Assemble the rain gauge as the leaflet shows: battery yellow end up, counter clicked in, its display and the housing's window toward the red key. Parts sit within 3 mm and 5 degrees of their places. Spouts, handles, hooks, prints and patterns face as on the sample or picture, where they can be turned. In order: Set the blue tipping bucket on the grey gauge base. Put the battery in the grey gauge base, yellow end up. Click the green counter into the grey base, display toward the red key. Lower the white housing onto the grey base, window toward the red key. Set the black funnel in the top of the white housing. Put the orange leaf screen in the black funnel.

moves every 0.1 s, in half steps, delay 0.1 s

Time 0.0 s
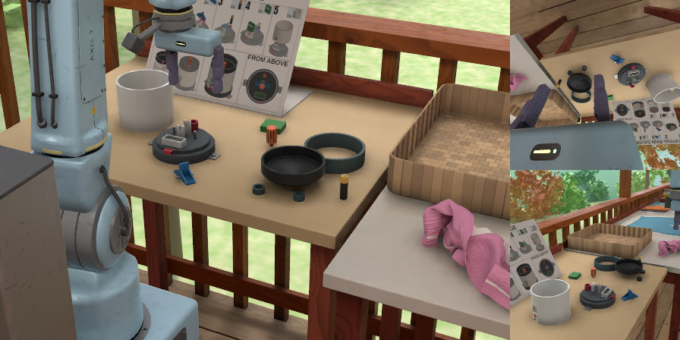C529 R466627566499600500410499544072e443543494

hold
R500506504500496500500
R498514510500492500472
R496526520498484500500
R496536530498478498500
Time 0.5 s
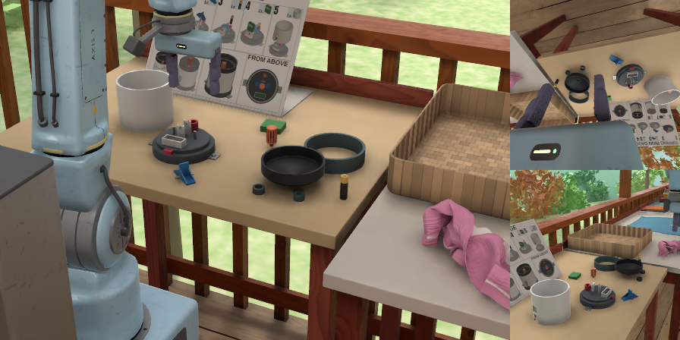C529 R466629567499600500409499540060e443544496

R495548540498474498500
R493556546498468498500
R491562552496466500500
R491568556496464500500
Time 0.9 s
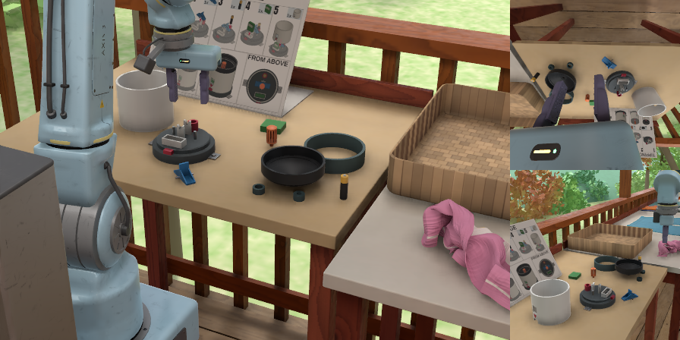C529 R464640576501600498402501519044e446546508

R491568556498464498500
R491568554498464498500
R493568552496464500500
R493568550496464500500
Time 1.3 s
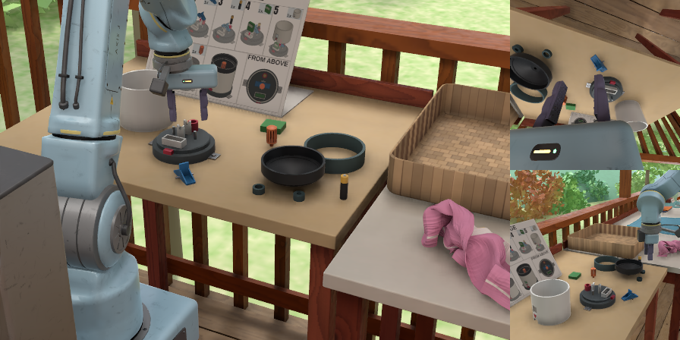C529 R463655588502600495400502492044e450552526

R493568548498464500500
R493564542498466500500
R496558532496470500500
R496546522498474500500
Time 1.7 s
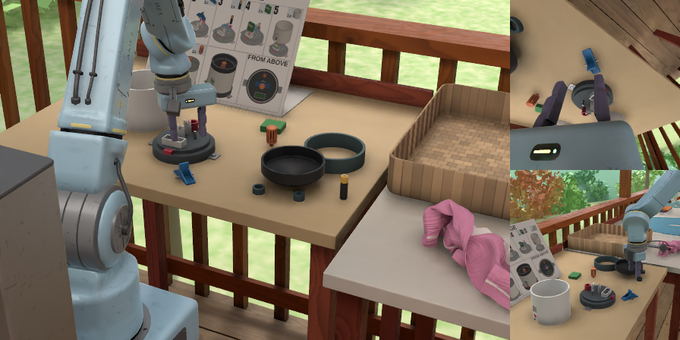C529 R462670598503600493406501466044e453561541

R498536514498480500500
R500524508500486500500
R500514502
R500504498500498500500
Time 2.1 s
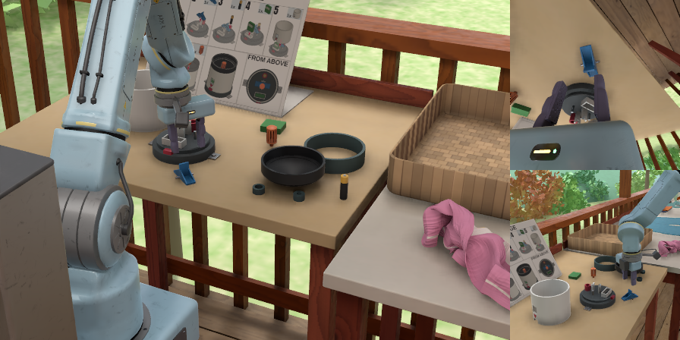C529 R461677601504600493411500454044e455567548

hold
hold
R500502500
R498516502
R498532504
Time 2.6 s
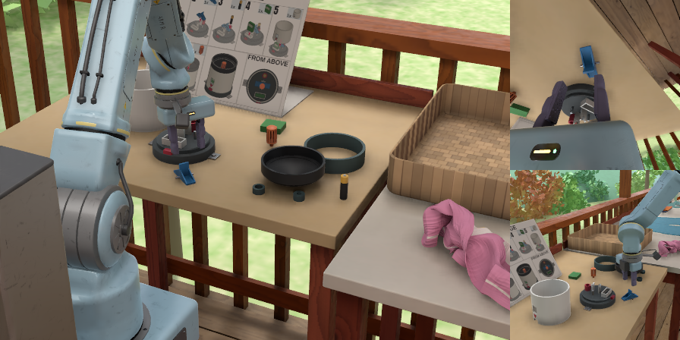C529 R461677601504600492412500453044e455567548

R498540502
R500540500
R504532502
R506520502
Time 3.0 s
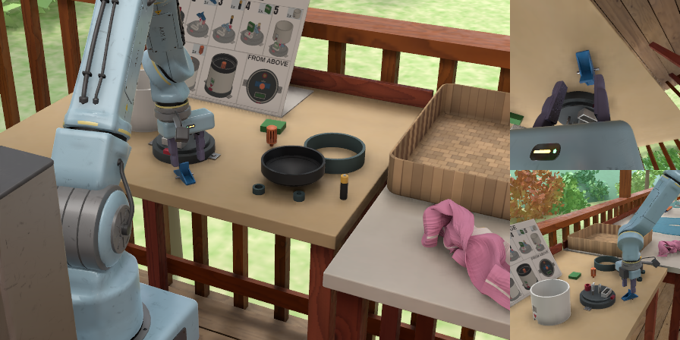C529 R461685601504600492412500453044e455571553

R502510500
R500502500
hold
R500500502500500500471
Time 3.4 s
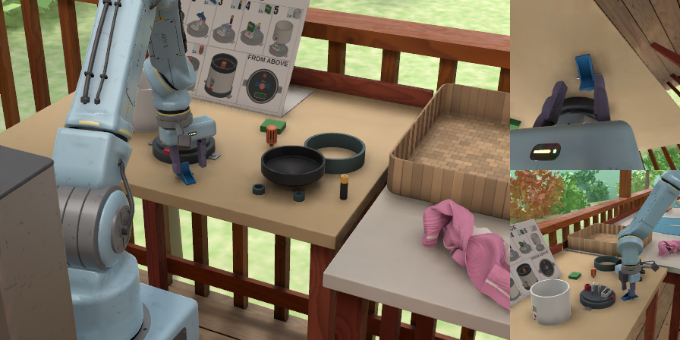C529 R461688601504600492412500453044e456573555

R500500500
R500500500
hold
hold
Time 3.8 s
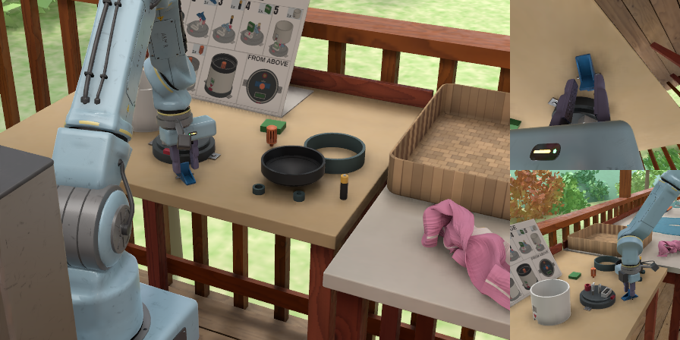C529 R462688601504600492412500453020e456573555

hold
hold
R500500500500500500490
hold
hold
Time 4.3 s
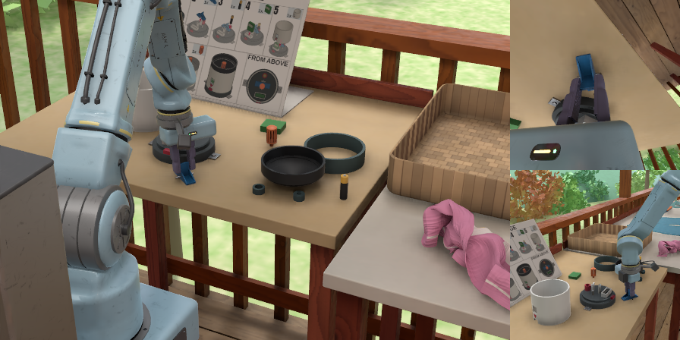C529 R462688601504600492412500453019e456573555

hold
hold
R500484500
R500468504502496502500
R500452514502486502500
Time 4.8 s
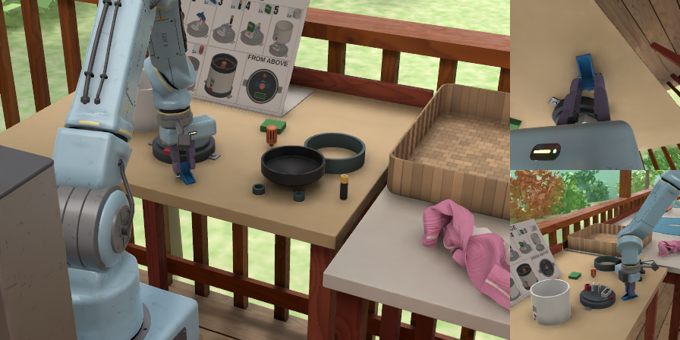C529 R462687601504600492412500453019e456572554

R500442528502478504500
R499434546502472504500
R501436562502466504500
R499442574504462504500
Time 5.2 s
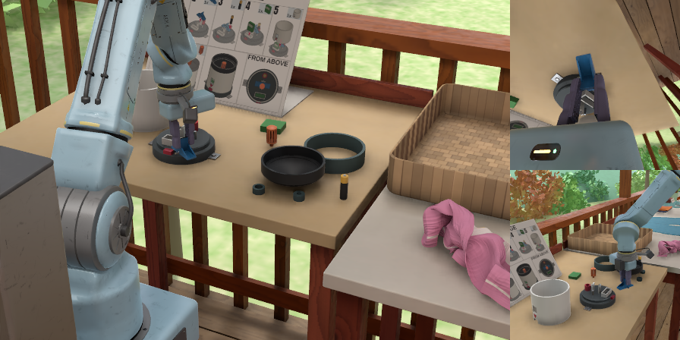C529 R462674607503600495419499441019e458569550

R499454574504464504500
R499470570504464504500
R499486566504466504500
R499506550504472504500
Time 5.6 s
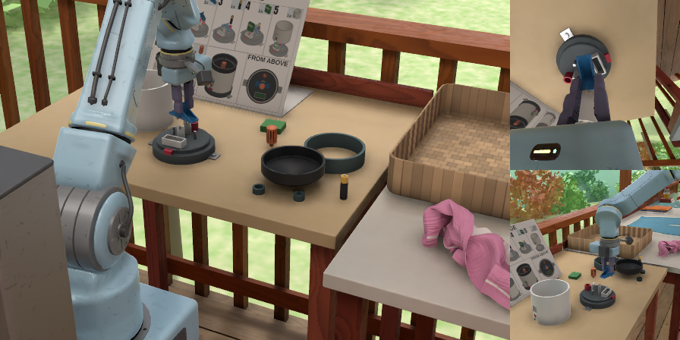C529 R461664623501600498439499420019e460573553

R500520534504476502500
R500528516502484502500
R500528506
R500518500
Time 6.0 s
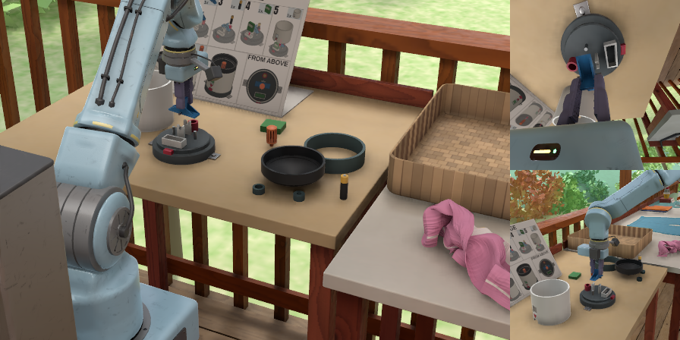C529 R461667631499600500455499411019e463579558

hold
hold
hold
R498506500502500500500
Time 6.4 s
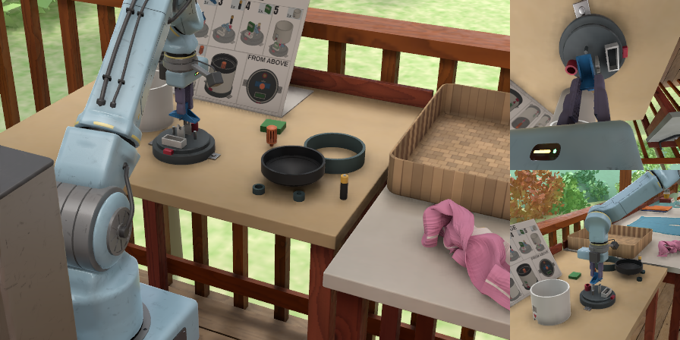C529 R461669631498600500455499411019e463580559

R496512500
R496514500
R498512500
R500512500
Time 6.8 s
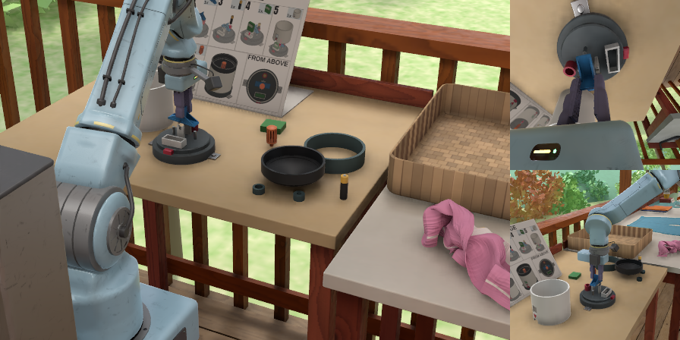C529 R461672631498600501455500411019e463580560

R500512500
R500518500500498500500
R500522500
R500520500500500502500
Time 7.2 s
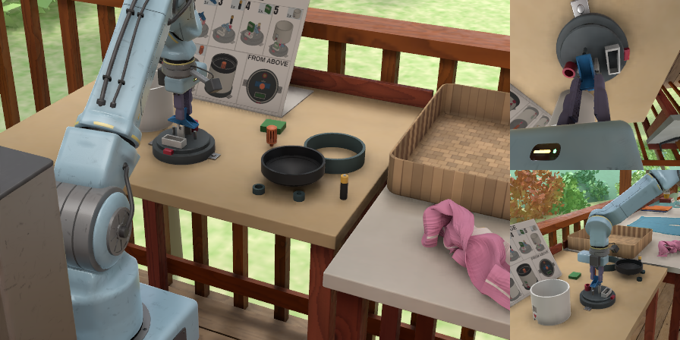C529 R461674631499600501456501410019e463581560

hold
hold
R500500500500500500511
hold
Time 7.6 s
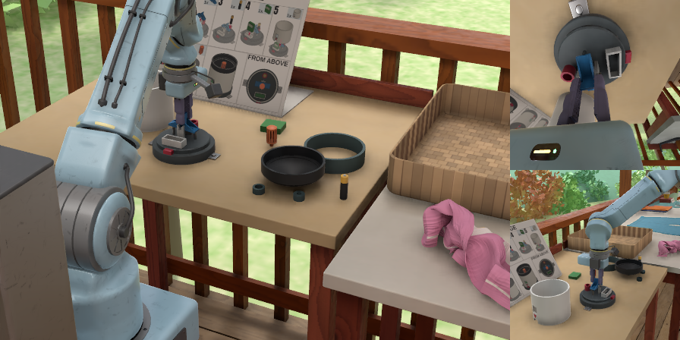C529 R461675631498600501455500411019e464582561

hold
hold
hold
hold
R500486498
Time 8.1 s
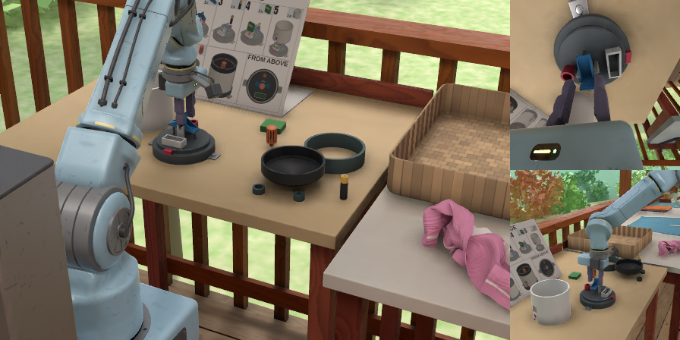C529 R461675631498600501455500411030e464582561

R498472496
R500466496500502500500
R504468496498504500500
R518470488500512500500
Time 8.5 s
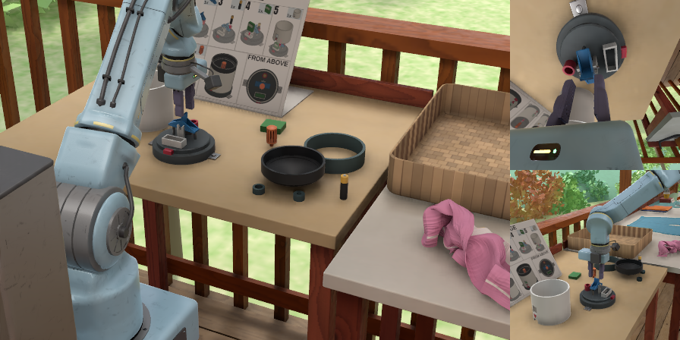C529 R461669630498600501454500411030e463579559

R536474476500520500500
R561482461500524500500
R575490451498526500500
R585494445498526500500
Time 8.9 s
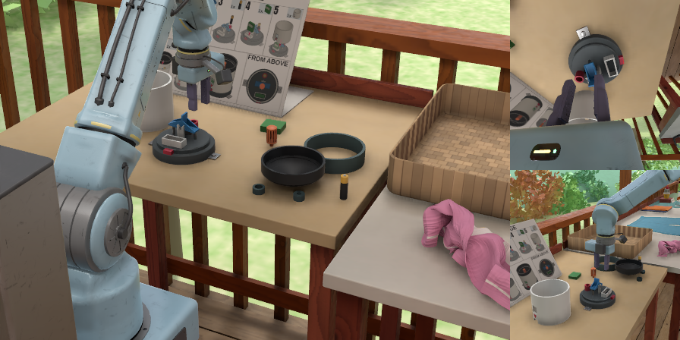C529 R470665624498600501442500419030e465574553

R587498443500526500500
R591502441500524500500
R591504441498524500500
R589506443498524500500
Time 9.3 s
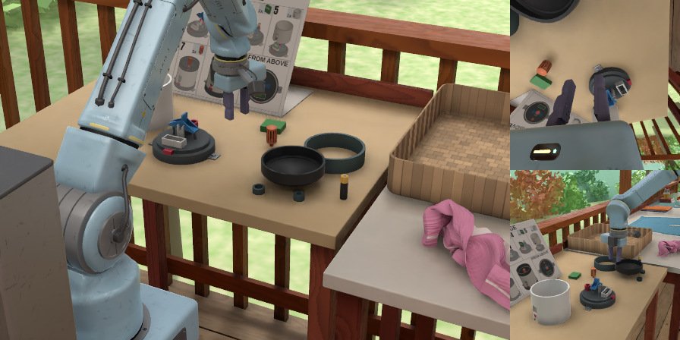C529 R489664611498600501427500431030e473570545

R589508441500524500500
R589510441500524500500
R589512443500524500500
R587516445500524500500
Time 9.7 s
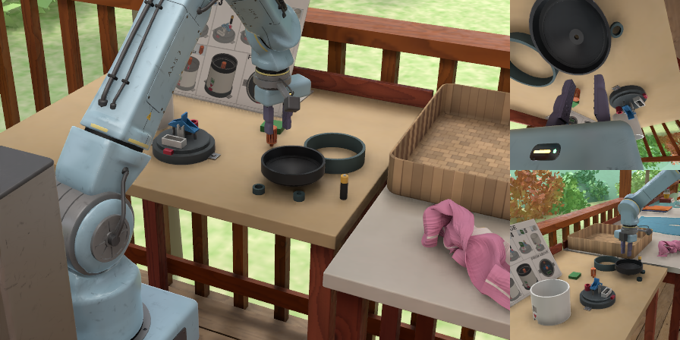C529 R509666599498600501416499446030e480568538

R587518443498524500500
R583520445498524500500
R579524449500524498500
R565526461500524498500
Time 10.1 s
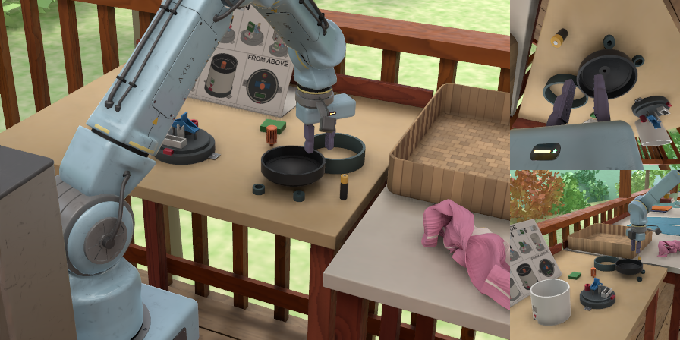C529 R527670587498600501407499462030e489570533

R550526471500520500500
R530524484500516500500
R514516492500512500500
R504508498
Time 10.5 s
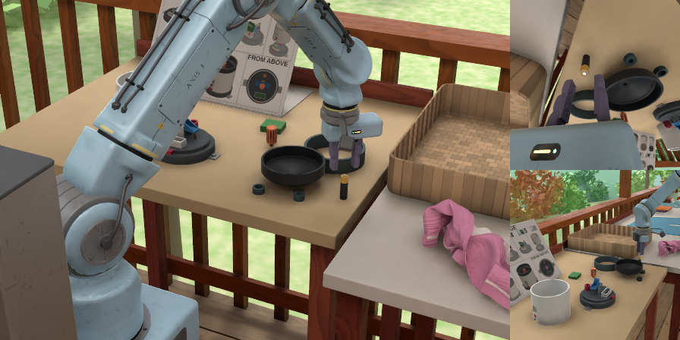C529 R537676581499600501403499476030e495574532

hold
hold
hold
R504512502
R508526504498500498500
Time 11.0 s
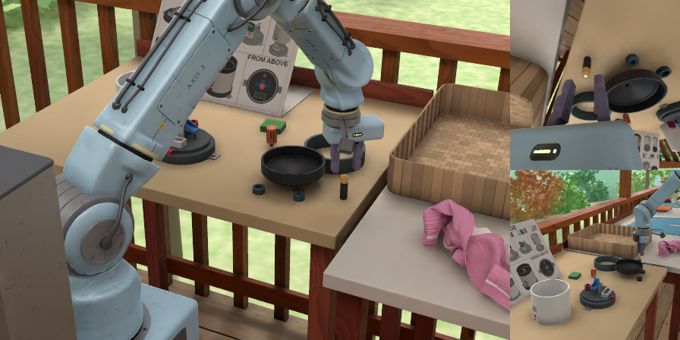C529 R537676581499600501403499477030e495574533

R508532504
R504530504
R504522500
R504516500
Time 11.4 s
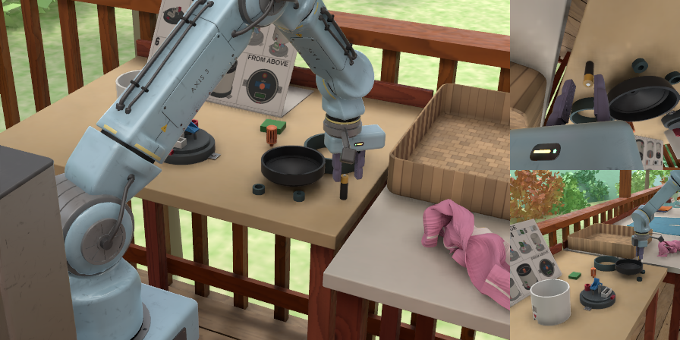C529 R538682582500600500403500477030e497578535

hold
hold
R500500500500500500479
hold
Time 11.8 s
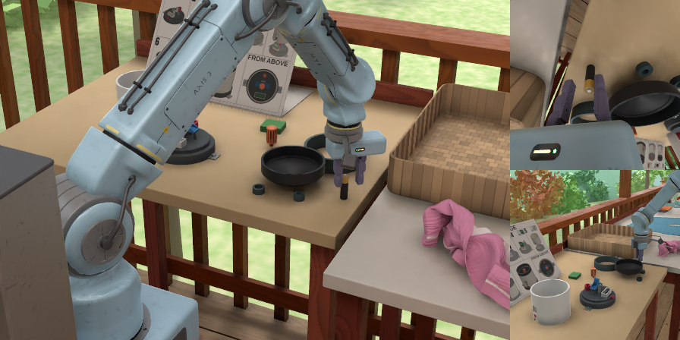C529 R539684582500600500403500477030e498579536

hold
hold
hold
hold
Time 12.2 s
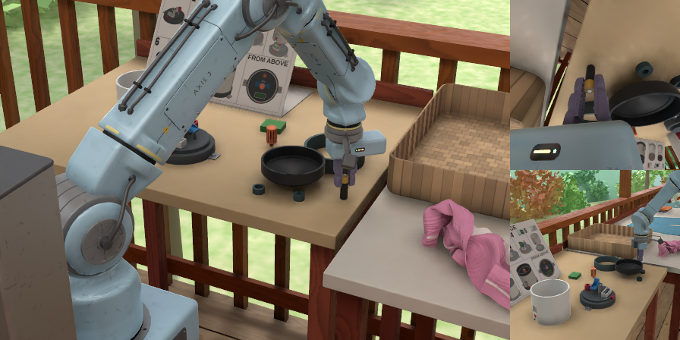C529 R539685582500600500403500477013e498579536

hold
R500500500500500500490
hold
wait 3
R500484500
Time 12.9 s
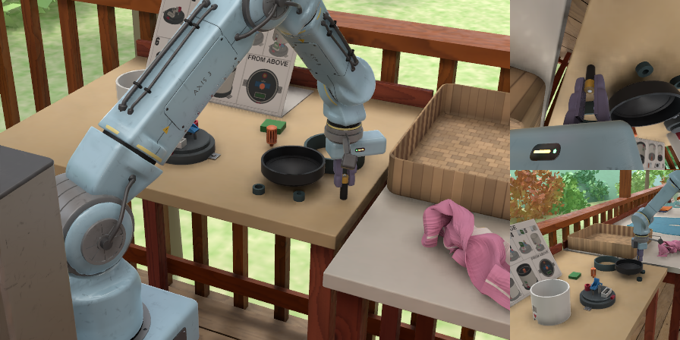C529 R539685582500600500403500477013e498579536

R498468502500502500500
R490450510500506500500
R476442520500510500500
R458436533500512500500
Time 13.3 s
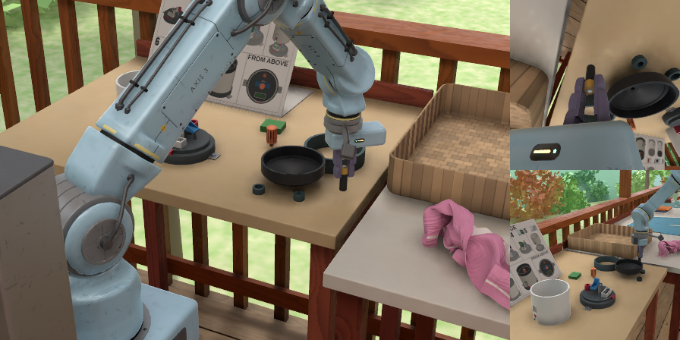C529 R538678583499600500402500479013e496576535

R441438547500514500500
R431446557500514500500
R425454561500514500500
R421460565500514500500
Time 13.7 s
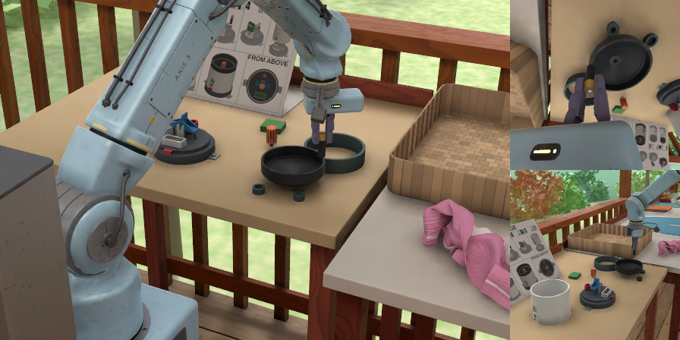C529 R526665592500600500401500489013e486570537

R419468565498512500500
R417474567500512502500
R417476569500514502500
R419482567500514500500
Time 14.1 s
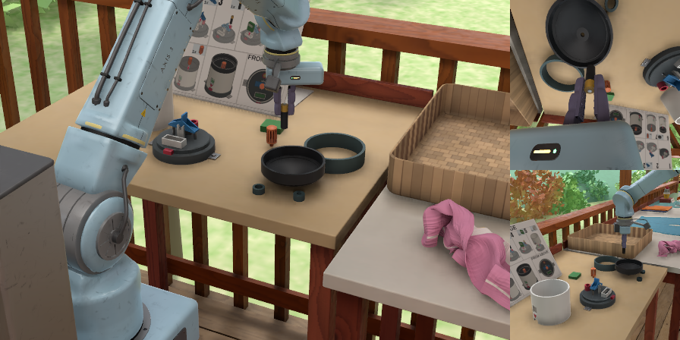C529 R509658607500600500400500499013e475569543

R417488569500512500500
R417492569500512500500
R417496567500514500500
R415504567500516500500
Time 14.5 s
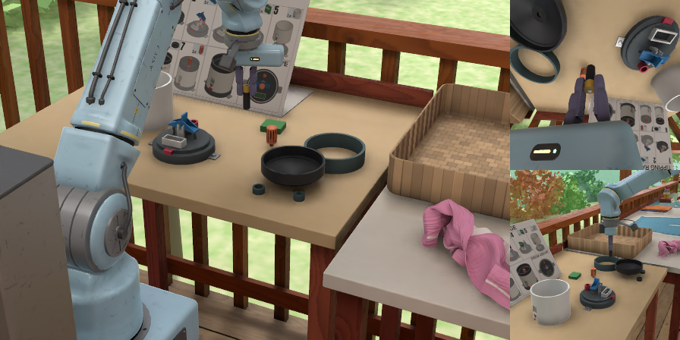C529 R491654622499600499400500509013e466572551

R417512569500516500500
R421526567500514500500
R429536559500514500500
R447546541502514500500
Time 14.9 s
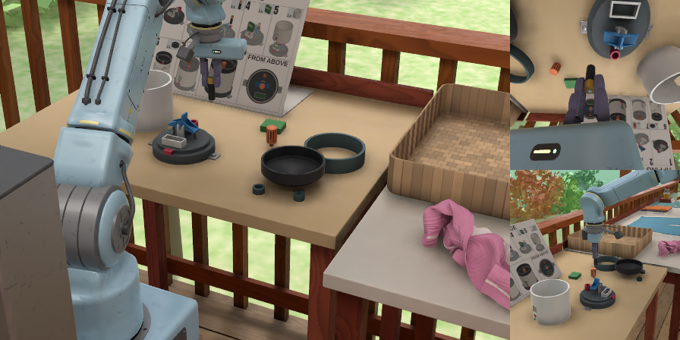C529 R473657636499600499402500521013e457580561

R468552526502512500500
R486546512
R496532504
R500516500
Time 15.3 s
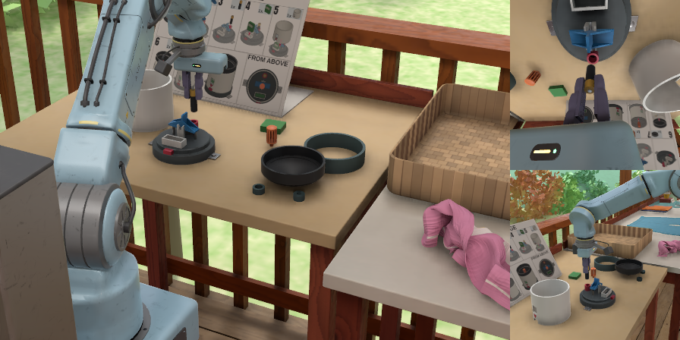C529 R465667643499600499404500529013e453588568

hold
hold
hold
R498506496500502502500
R496514494
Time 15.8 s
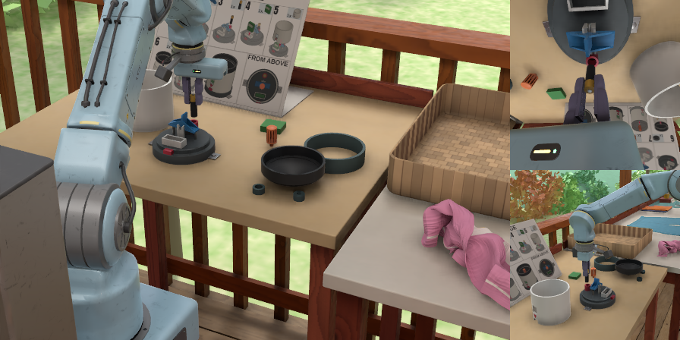C529 R465669643499600499404500529013e453588568

R496514496
R498512500
R500514500
R500516500
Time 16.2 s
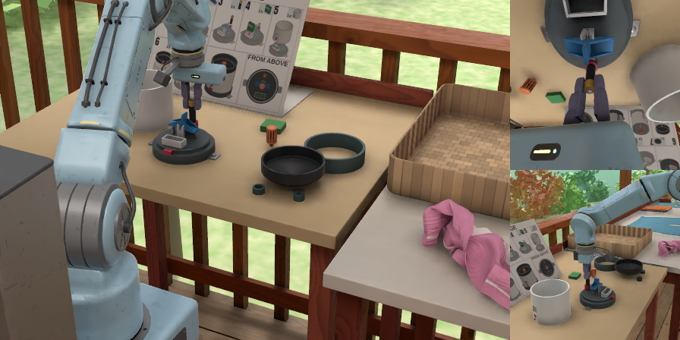C529 R464672642498600499404499529013e453589568

R500514500
R500514500
R500514500
R500514500
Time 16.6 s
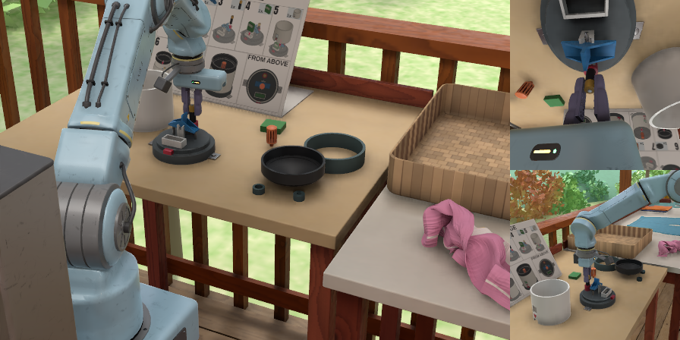C529 R464675642499600499404499529013e453590569

R500508500
hold
hold
R500502500500500500512
hold
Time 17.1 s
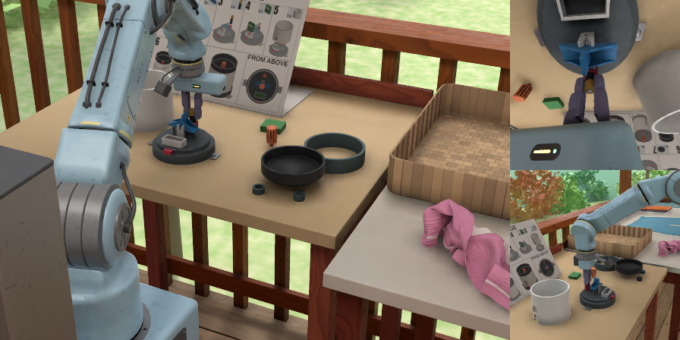C529 R464677642499600500404499529013e453591570

hold
hold
hold
hold
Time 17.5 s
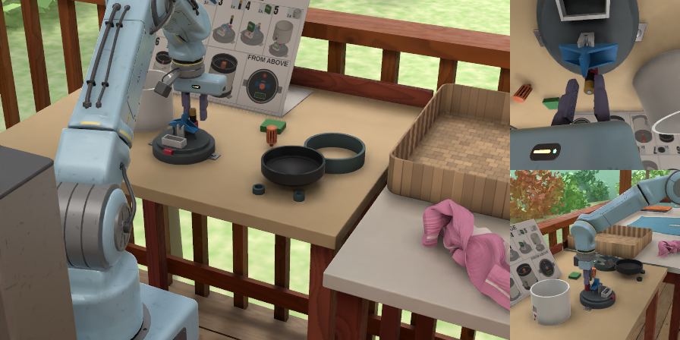C529 R464677642499600500404499529025e453591570

R498488500
R496474502
R498458502
R506448504504502498538
